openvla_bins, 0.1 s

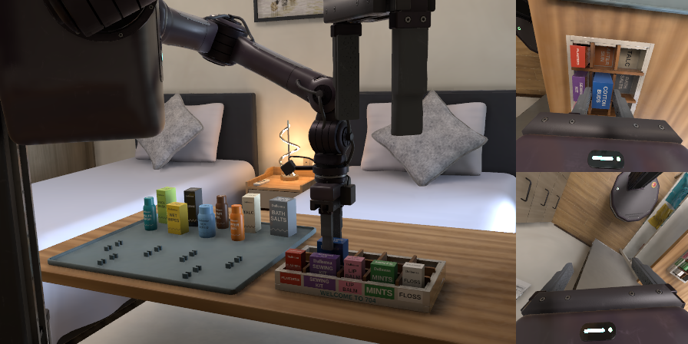R 93 -49 470, 4 98 19, -20 -18 96, 110. L 147 135 1158, 4 98 19, 45 -19 87, 40. Base. Camera 448, -4 -98 -19

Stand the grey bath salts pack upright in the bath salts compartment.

128 128 128 128 128 128 255 127 119 128 128 128 129 93 128 128 128
